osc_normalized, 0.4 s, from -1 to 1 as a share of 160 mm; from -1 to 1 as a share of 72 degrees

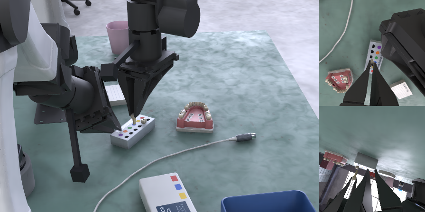R 183 117 887, 49 65 -59, -86 23 -46, 12. L 221 121 919, -1 1 -100, -79 61 1, 8. Camera 195 -675 1359, 8 87 -48, 99 -11 -3

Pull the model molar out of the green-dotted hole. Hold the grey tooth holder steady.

[0.006, -0.018, -0.014, -0.011, 0.004, 0.001, 0.34, -0.075, 0.146, 0.291, -0.015, -0.012, 0.014, 1.00]
